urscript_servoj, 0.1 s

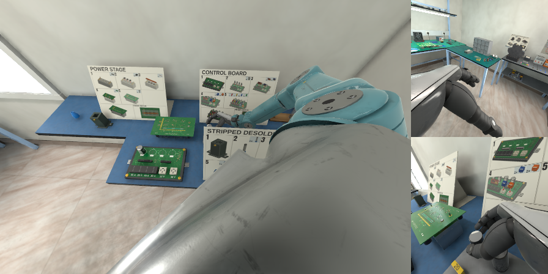R joints 45 68 -105 75 73 35 71, 423 -400 841, 35 73 -59, 90 -43 0, 36, tips 15 21 124, 21 72 125, 4 73 126. L joints 133 37 -134 141 66 -106 -148, 421 297 1185, 76 11 -64, 15 -99 0, 96, tips 15 12 123, 21 -106 124, 4 -106 125. Torso joints 404. Base. Head -44 56. Camera 90 -49 1448, 40 -38 -83, -69 -72 0
servoj([0.7824, 1.1796, -1.8372, 1.3122, 1.2713, 0.6097, 1.2412]) # right
rq_move(158) # right
set_thumb([0.015, 0.021, 0.124]) # right
set_index([0.021, 0.072, 0.125]) # right
set_middle([0.004, 0.073, 0.126]) # right
servoj([2.3257, 0.6387, -2.3315, 2.4693, 1.1491, -1.8545, -2.5844]) # left
rq_move(0) # left
set_thumb([0.015, 0.012, 0.123]) # left
set_index([0.021, -0.106, 0.124]) # left
set_middle([0.004, -0.106, 0.125]) # left
set_torso([0.404])
set_base([0.000, 0.000, 0.0000])
set_head([-0.7620, 0.9794])

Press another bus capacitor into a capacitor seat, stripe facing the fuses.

servoj([0.8194, 1.2707, -1.8106, 1.4397, 1.2753, 0.5430, 1.2095]) # right
rq_move(157) # right
set_base([0.000, 0.000, -0.0001])
